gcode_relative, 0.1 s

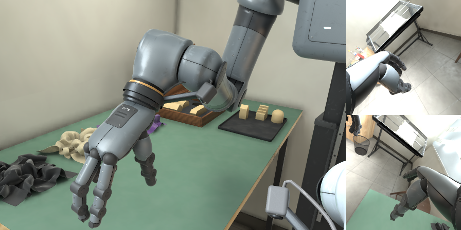R 497 -221 958, 0 1 -100, 100 0 0, 96, tips 17 -13 122, 29 106 123, 6 107 125, -13 40 67. L 606 71 910, 1 -2 -100, -100 -1 -1, 40, tips 17 -18 124, 26 -75 124, 6 -75 125, -13 -40 66. Base. Camera 743 70 1224, -73 -59 -34, -64 76 4

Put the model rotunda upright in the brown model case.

T2 G91 G1 X0.0 Y0.0 Z0.0 A0.0 B0.0 C0.0 S40.8
M100 (base) 0.1 0.0 -1.1
